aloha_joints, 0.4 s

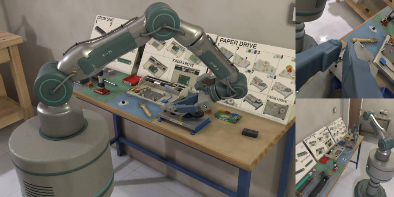R joints 63 59 81 23 100 3, 317 -353 99, -1 89 -45, 97 12 20, 7. Torso joints 219. Base. Camera -819 -651 741, 83 31 -46, 32 -94 -6
[1.104, 1.023, 1.415, 0.409, 1.743, 0.059, 0.08, 0.219, 0.000, 0.000, 0.000]

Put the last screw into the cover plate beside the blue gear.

[1.089, 1.031, 1.402, 0.393, 1.737, 0.095, 0.05, 0.219, 0.000, 0.000, 0.000]
